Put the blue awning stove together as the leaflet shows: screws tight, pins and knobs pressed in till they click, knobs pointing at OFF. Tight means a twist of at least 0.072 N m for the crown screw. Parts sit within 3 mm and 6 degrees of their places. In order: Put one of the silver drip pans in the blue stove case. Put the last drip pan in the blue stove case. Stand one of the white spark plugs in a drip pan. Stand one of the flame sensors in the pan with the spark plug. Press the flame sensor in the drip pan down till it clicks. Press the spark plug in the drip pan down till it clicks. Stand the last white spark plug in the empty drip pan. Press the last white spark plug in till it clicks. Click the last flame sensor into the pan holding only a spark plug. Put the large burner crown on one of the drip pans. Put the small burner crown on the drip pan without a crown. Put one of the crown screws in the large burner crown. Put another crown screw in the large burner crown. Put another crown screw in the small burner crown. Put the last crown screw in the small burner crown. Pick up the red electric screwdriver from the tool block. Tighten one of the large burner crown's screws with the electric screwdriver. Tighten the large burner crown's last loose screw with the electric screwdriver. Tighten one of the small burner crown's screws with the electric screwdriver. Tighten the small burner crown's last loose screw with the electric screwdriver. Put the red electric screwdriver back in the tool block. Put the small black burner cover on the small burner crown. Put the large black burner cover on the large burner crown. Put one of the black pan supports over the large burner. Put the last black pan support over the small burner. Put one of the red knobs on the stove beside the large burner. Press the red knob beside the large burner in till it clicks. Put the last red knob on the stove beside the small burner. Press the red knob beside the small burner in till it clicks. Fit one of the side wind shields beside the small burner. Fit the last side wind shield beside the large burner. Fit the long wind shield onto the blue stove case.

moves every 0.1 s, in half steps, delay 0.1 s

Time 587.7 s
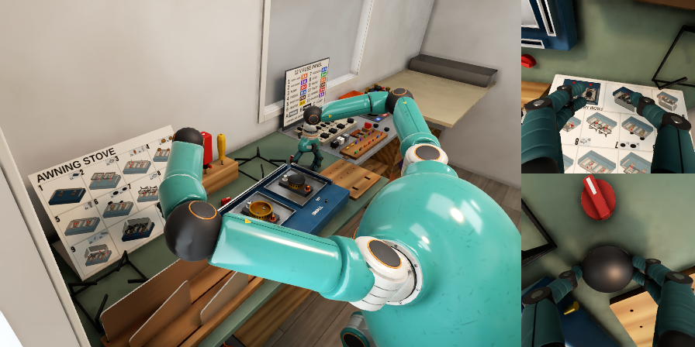C533 R548681537500600500590500543068t500455646i512540646m488541646e621602528 L445647433477596519440502420063t500541646i512461647m488461647e473590348

R498462498 L480500470500512500500
R500434498 L472498456500518500500
R500414496 L470498452500522500500
R496402492498502500500e506470492 L474498458500518500500
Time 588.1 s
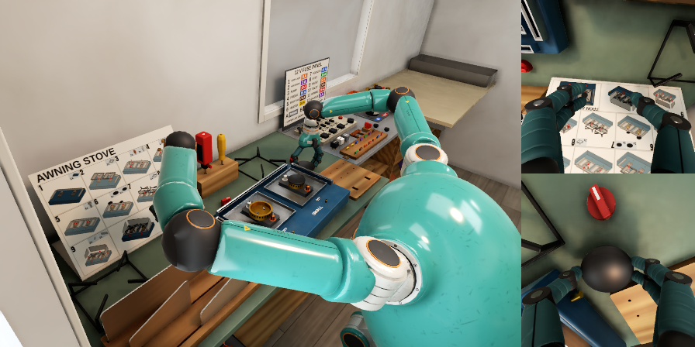C533 R548673537500600500590500543068t500455646i512539646m488540646e622600528 L441647427479596521434502425063t500541646i512461647m488461647e474591342

R490398482 L480500468500512500500
R476416456 L488500484500506500500
R462440430 L496500494
R454468412500502500500
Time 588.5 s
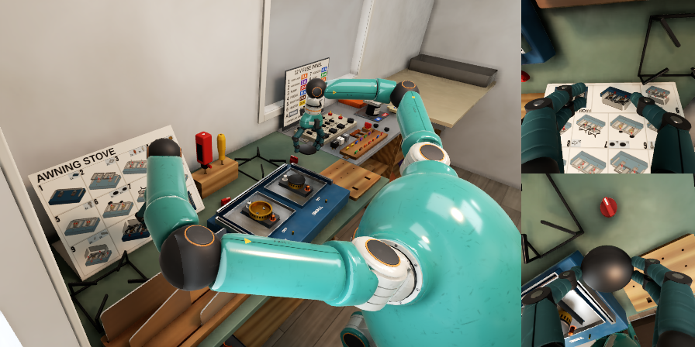C533 R546653532500600500591500542068t500455646i512539646m488540646e622594526 L437647420481595523427502432063t500541646i512461647m488461647e474593336

R452488404e450484496 L500500500
R450498402e442484494
R448498402e436488492
R448498402e430488488
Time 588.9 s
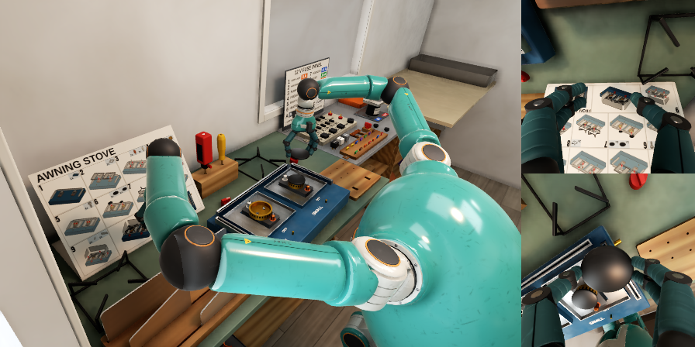C533 R536649512500600500591500541068t500455646i512539646m488540646e611591525 L437647420481596523427502432063t500541646i512461647m488461647e474593336

R450498402e428484482
R452496402498502500500e426484478
R452498402e422486472
R450498402
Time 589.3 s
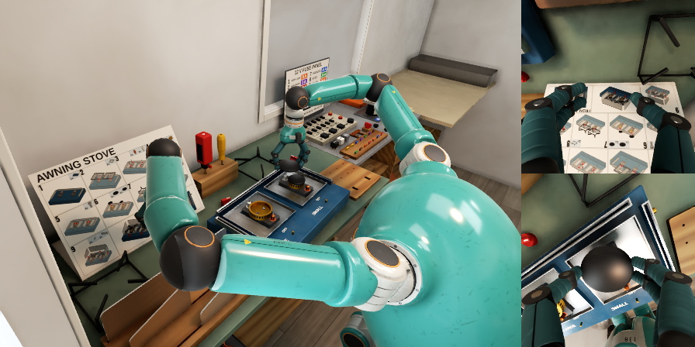C533 R526649490500600500591500541068t500455646i512539646m488540646e595588522 L437647420481596523427502432063t500541646i512461647m488461647e474593336

R450498402
R448496400
R450498402500502502500
R452498404e426488442
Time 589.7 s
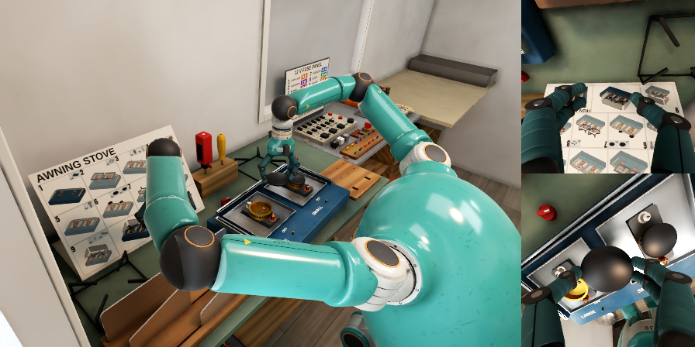C533 R515648468501600500592500540068t500455646i512539646m488540646e577586513 L437647420481596523427502432063t500541646i512461647m488461647e474593336

R454498410e432488438
R462498426e446492446
R472498446
R486498472
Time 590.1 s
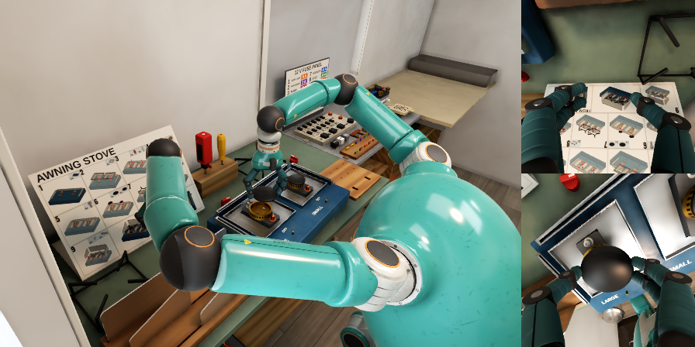C533 R506648449500600500592500539068t500455646i512539646m488540646e562584500 L437647420481596523427502432063t500541646i512461647m488461647e474593336

hold
hold
hold
R500500500
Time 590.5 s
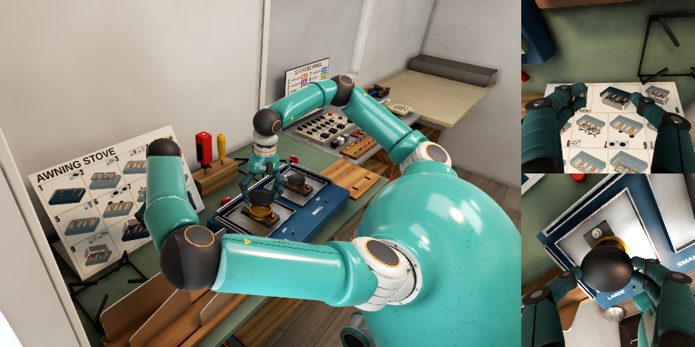C533 R504648445500600500592500539068t500455646i512539646m488540646e559584497 L437647420481596523427502432063t500541646i512461647m488461647e474593336

hold
hold
R500520506
R502538510
R502542512
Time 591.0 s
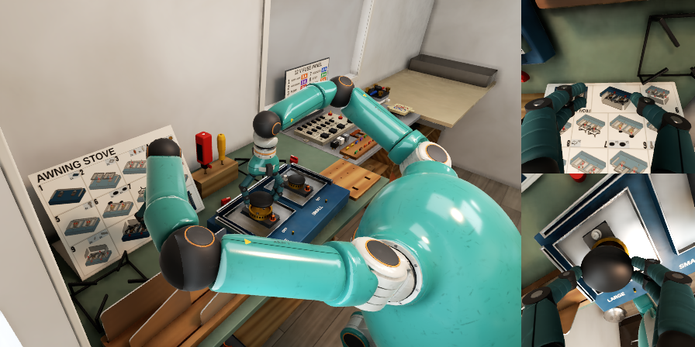C533 R504651446500600500592500539068t500455646i512539646m488540646e559584498 L437647420481596523427502432063t500541646i512461647m488461647e474593336

R502536508
R502530504
R500522502
R500512500
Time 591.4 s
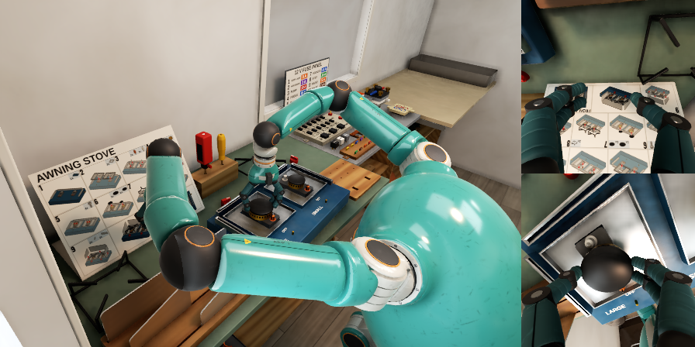C533 R505659447500600499592500539068t500455646i512539646m488540646e559589500 L437647420481596523427502432063t500541646i512461647m488461647e474593336

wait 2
R500504500t500507500i500495500m500494500
Rt500499500i500499500m500499500
Rt500499500i500502500m500502500
Rt500498500i500503500m500503500
Rt500497500i500504500m500504500
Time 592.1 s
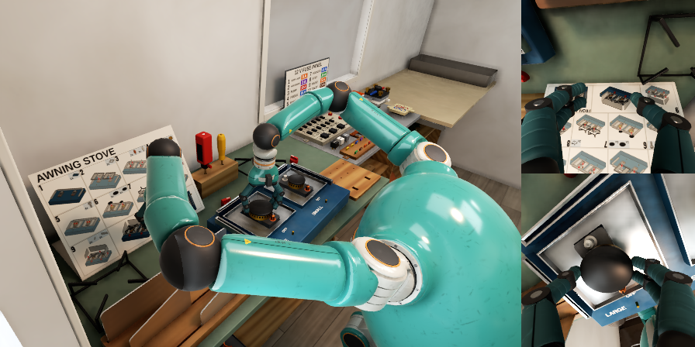C533 R505659447500600499592500539071t500453646i512540646m488541646e558589500 L437647420481596523427502432063t500541646i512461647m488461647e474593336

Rt500496500i500507500m500506500
Rt500497500
Rt500500499
Rt500501500
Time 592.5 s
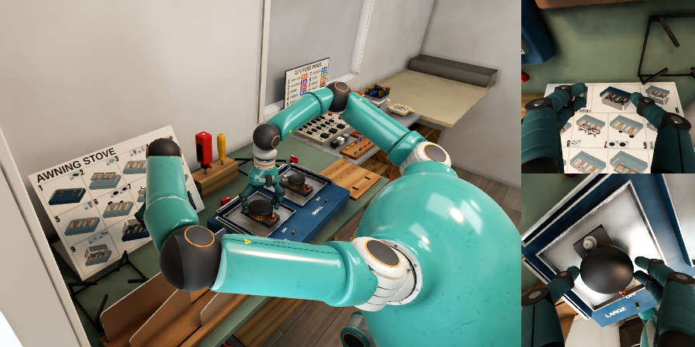C533 R505660447500600499592500539080t500449646i512546647m488547647e558589500 L437647420481596523427502432063t500541646i512461647m488461647e474593336

hold
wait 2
R500476502 L488504480496510500500t500492500i500508500m500508500
R500454512500502500500 L476510460492518498500t500488500i500512500m500512500
R502452540500510500500 L468516444490524496500t500488500i500512500m500512500
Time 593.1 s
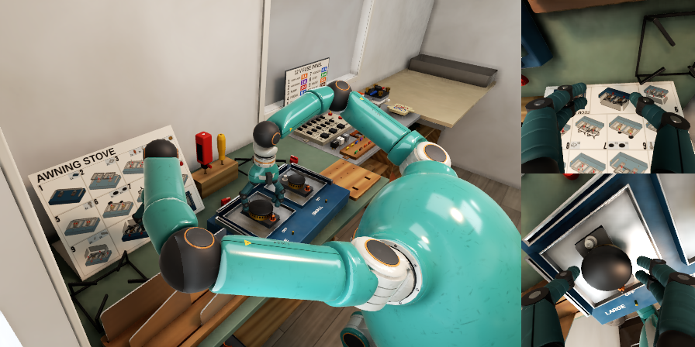C533 R505656448500600499592501539081t500450646i512548646m488548646e559589500 L435648417483596522423501436057t500538646i512464647m488464647e474593335

R504464572500516500500 L464518436490528496500t500487500i500512500m500513500
R504476592500518500500 L460518430488530496500t500495499i500503499m500504499
R504488598500518498500e542498534 L460516430486530496500t500483495i500513497m500513497
R504494600500518498500e542500532 L460518430486530496500t500495500i500505500m500505500
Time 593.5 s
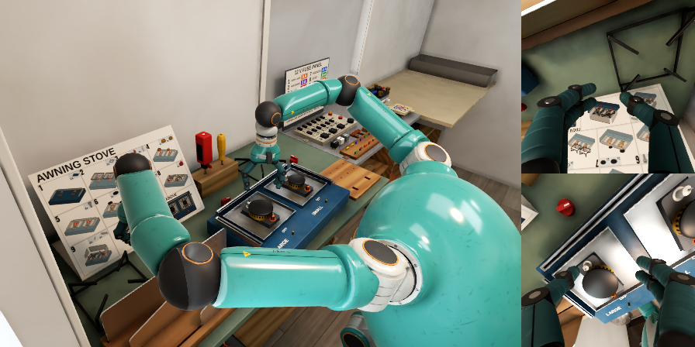C533 R505649464500600500596500529081t500450646i512548646m488548646e566586506 L427651403490598517412499453032t500525645i512475646m488476646e475596330

R504492598500516500500 L460518430488530496500t500487496i500510498m500510498
R504492598502516500500 L460520428488532496500t500503502i500500501m500499501e500506496
R504494590502516500500 L462518432486532498500e498504502
R504496574500514500500 L460516432486530498500e496508506
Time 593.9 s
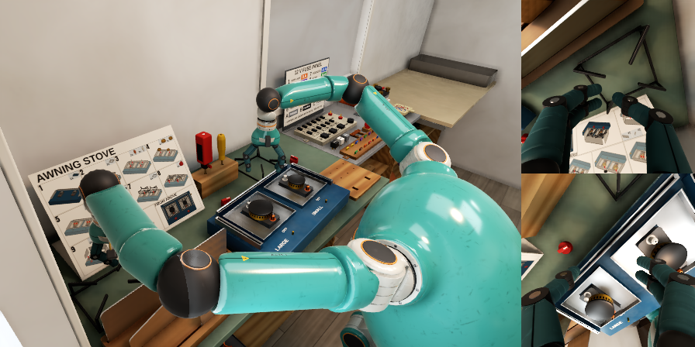C533 R505648485500600500599500516081t500450646i512548646m488548646e575587513 L419656387496600509403499475016t500516644i512483645m488483646e475598329

R504496552500510500500 L462516434488528496500e496508508
R502498526 L470516444490524498500e494510506
L478512460492518498500
R498500500 L488506478494510500500
